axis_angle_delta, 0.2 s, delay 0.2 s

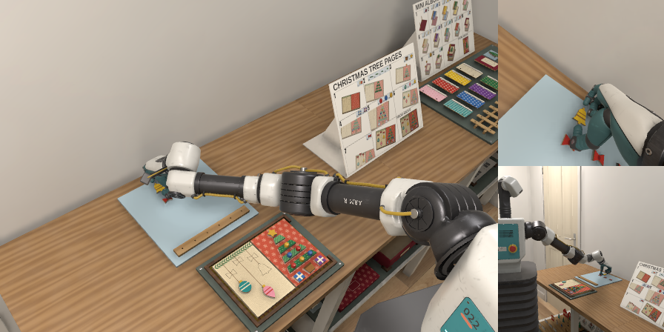R 376 -754 6, 1 0 -100, 38 -93 0, 28, tips 16 17 107, 16 76 108, 6 44 74, -10 40 66, -22 39 59. Base. Camera 516 134 1008, -30 -64 -71, -94 34 9

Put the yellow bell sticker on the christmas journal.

position: 0.0 0.0 -0.1; rotation: -0.95 -0.25 -0.21 0.1; gripper: 1.8; thumb: 0.1 0.5 0.0; index: 0.1 -0.9 0.0; middle: 0.0 0.0 -0.1; ring: 0.0 0.0 0.0; little: 0.0 0.1 0.0
base: 0.0 0.0 0.0
